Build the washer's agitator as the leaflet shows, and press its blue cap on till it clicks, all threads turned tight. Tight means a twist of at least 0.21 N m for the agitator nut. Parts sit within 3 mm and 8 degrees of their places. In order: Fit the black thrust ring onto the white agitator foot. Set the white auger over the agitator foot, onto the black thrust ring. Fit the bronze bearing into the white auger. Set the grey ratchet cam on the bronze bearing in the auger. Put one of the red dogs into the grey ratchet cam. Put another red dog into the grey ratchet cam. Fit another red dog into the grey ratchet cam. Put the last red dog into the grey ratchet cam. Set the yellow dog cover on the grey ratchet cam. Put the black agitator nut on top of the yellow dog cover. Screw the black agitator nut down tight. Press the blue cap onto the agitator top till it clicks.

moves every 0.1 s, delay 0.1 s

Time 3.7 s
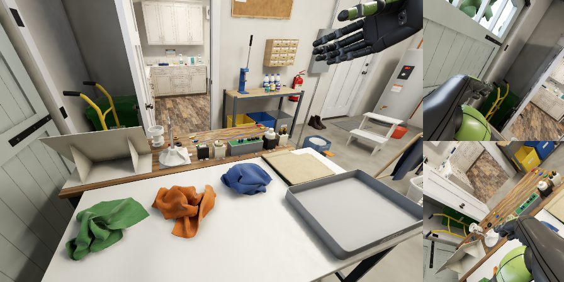C532 R552496352404527508518537591096t515488623i521606624m504606625r487607622l472604602e613544302 L413486299514531594596520479096t515512623i521394624m504394625r487393622l472396602e377527223 E481531

E445512
hold
hold
hold
hold
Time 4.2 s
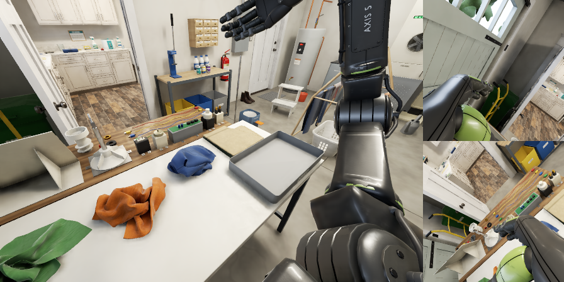C536 R512494362407527478489537592096t515488623i521606624m504606625r487607622l472604602e585542333 L396485267484531594597520510096t515512623i521394624m504394625r487393622l472396602e386525185 E463535

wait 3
B499498501
B498495502
B496491503
B495487504
B493484505
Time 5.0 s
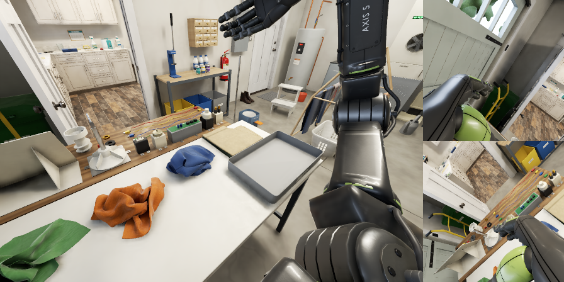C536 R511494362407528477489537592096t515488623i521606624m504606625r487607622l472604602e585542333 L395485267484531594597520510096t515512623i521394624m504394625r487393622l472396602e387525185 E463535

B492481506
B491477507
B490473508
B488470509
B486468511
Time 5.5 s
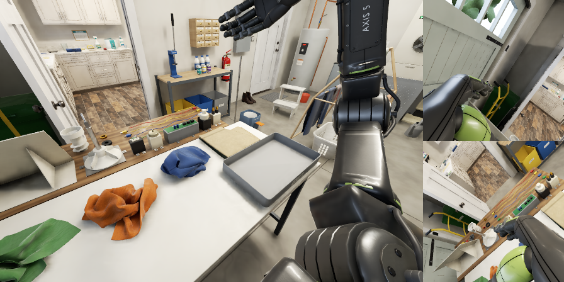C536 R511494362407528477488537592096t515488623i521606624m504606625r487607622l472604602e585542333 L395485267484530594597520510096t515512623i521394624m504394625r487393622l472396602e386525185 E463535

B485465512
R502499498 B484461513
B483458513
B482455514
B482453515
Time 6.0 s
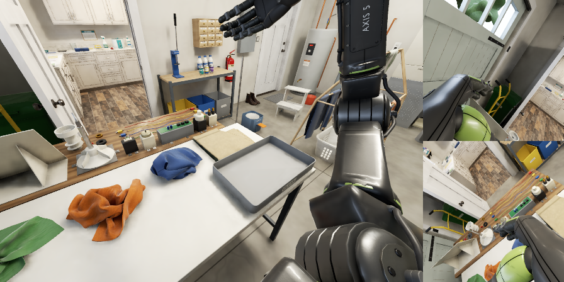C536 R511494362407528477488537592096t515488623i521606624m504606625r487607622l472604602e585542333 L395485267484530594597520510096t515512623i521394624m504394625r487393622l472396602e386525185 E463535

B481450516
B479448517
B478445517
B477443518
B477441519
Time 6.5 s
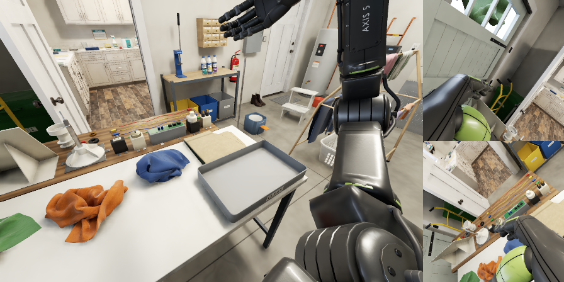C536 R511494362407528477489537592096t515488623i521606624m504606625r487607622l472604602e587542334 L395485267484531594597520510096t515512623i521394624m504394625r487393622l472396602e390525184 E463535

B476440520
B475438520
B474436520
B474434521
B474434521
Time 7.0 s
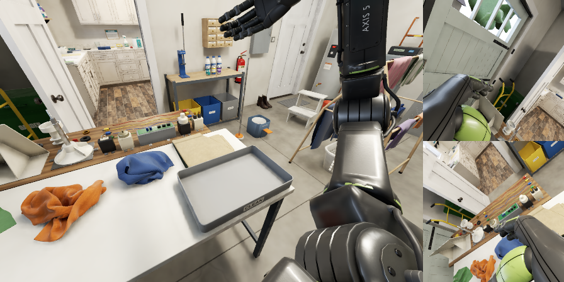C536 R511494362407528477488537592096t515488623i521606624m504606625r487607622l472604602e588542335 L395485267484531594597520510096t515512623i521394624m504394625r487393622l472396602e390525185 E463535

B474433522
B473432522
B473431522
B473430522
B473430522
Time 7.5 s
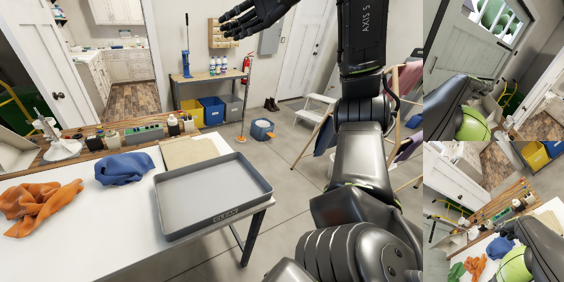C536 R511494362407528477488537592096t515488623i521606624m504606625r487607622l472604602e585542333 L395485267484531594597520510096t515512623i521394624m504394625r487393622l472396602e386525185 E463535

B472430522
B472430522
B473431523
B473431522
B473432522
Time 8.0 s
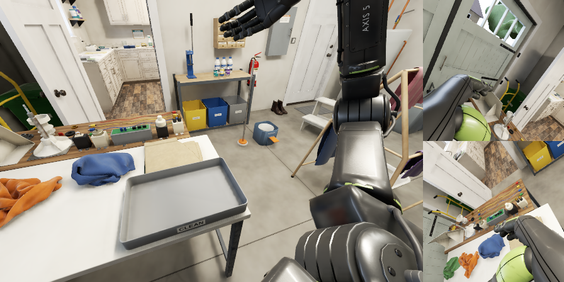C536 R511494362407527477488537592096t515488623i521606624m504606625r487607622l472604602e584542333 L395485267484530594597520510096t515512623i521394624m504394625r487393622l472396602e386525185 E463535

B473432521
B474434521
B474435521
B475436521
B475437520
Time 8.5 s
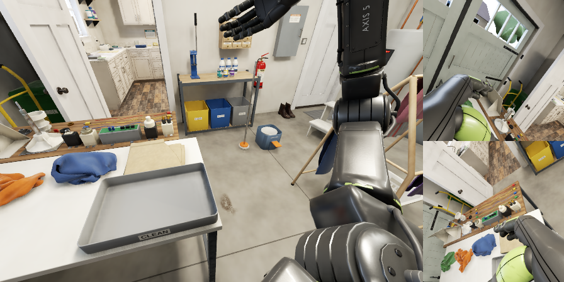C536 R511494362407527477488537592096t515488623i521606624m504606625r487607622l472604602e584542333 L395485267484531594597520510096t515512623i521394624m504394625r487393622l472396602e385525184 E463535

B476439519
B477441519
B478443518
B478446518
B479448517
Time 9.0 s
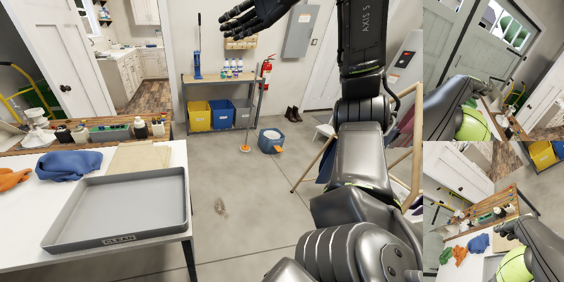C536 R511494362407527477488537592096t515488623i521606624m504606625r487607622l472604602e584542333 L395485267483531594597520510096t515512623i521394624m504394625r487393622l472396602e385525184 E463535

B480450516
B481452515
B482455514
B483458513
B484462513
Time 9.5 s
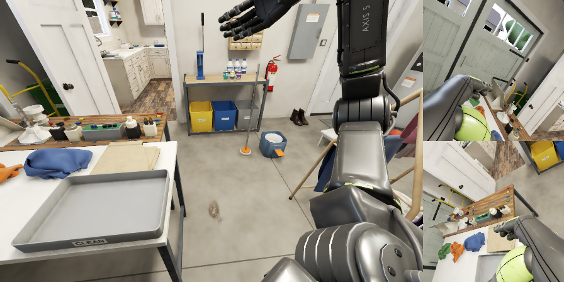C536 R511494362407527477488537592096t515488623i521606624m504606625r487607622l472604602e586542334 L395485267483531594597520510096t515512623i521394624m504394625r487393622l472396602e388525185 E463535

B486465512
B487467511
B488470509
B489474508
B491477507
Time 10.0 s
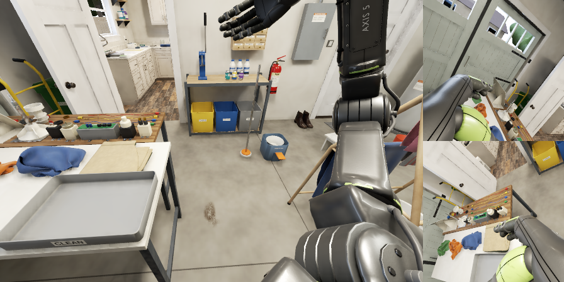C536 R511494362407528477488537592096t515488623i521606624m504606625r487607622l472604602e584542333 L395485267483531594597520511096t515512623i521394624m504394625r487393622l472396602e386525184 E463535

B492480506
B493484505
B495488504
B496491503
B498495502
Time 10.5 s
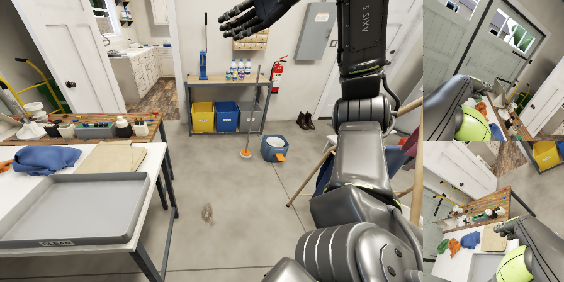C536 R511494362407527477488537592096t515488623i521606624m504606625r487607622l472604602e584542333 L395485267483531594597520511096t515512623i521394624m504394625r487393622l472396602e385525184 E463535

B499498501
B501497502
B504492504
B507486506
B509480509
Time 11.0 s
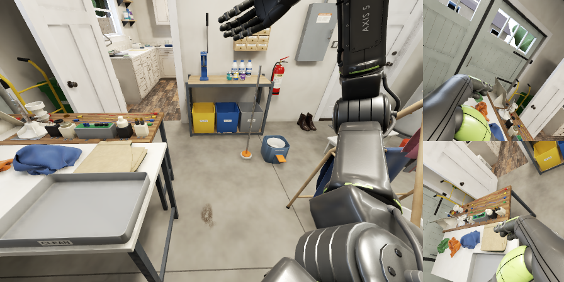C536 R511494362407528477488537592096t515488623i521606624m504606625r487607622l472604602e585542334 L395485267484530594597520511096t515512623i521394624m504394625r487393622l472396602e386525186 E463535

B511474511
B514469514
B516465516
B519461518
B521456520
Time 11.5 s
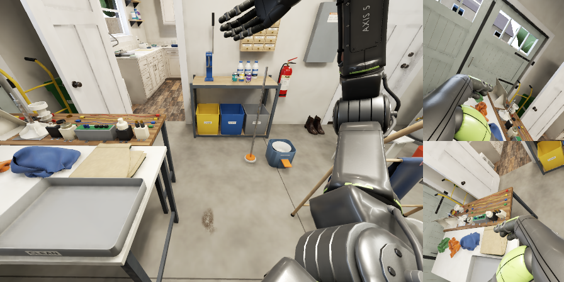C536 R511494362407527477488537592096t515488623i521606624m504606625r487607622l472604602e584542333 L396485267484530594597520510096t515512623i521394624m504394625r487393622l472396602e386525185 E463535

B523452522
B524448524
B526445526
B527442527
B528440528
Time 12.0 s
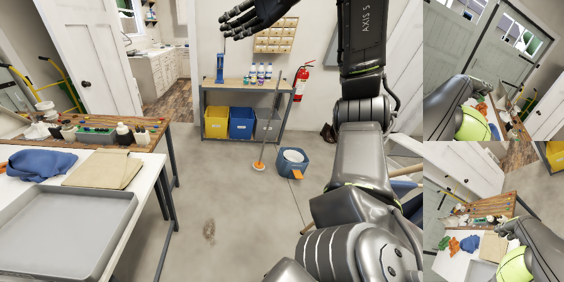C536 R511494362407528477489537592096t515488623i521606624m504606625r487607622l472604602e585542337 L395485267484530594597520510096t515512623i521394624m504394625r487393622l472396602e388525187 E463535

B530437528
B531436529
B531435530
B531435531
B532434531
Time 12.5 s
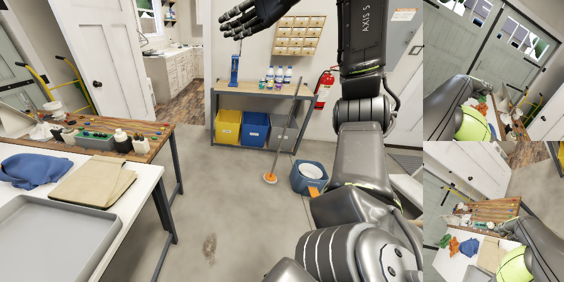C536 R511494362407527477488537592096t515488623i521606624m504606625r487607622l472604602e584542333 L395485267484531594597520510096t515512623i521394624m504394625r487393622l472396602e386525184 E463535

B531434530
B531435529
B530437529
B530439529
B528441528
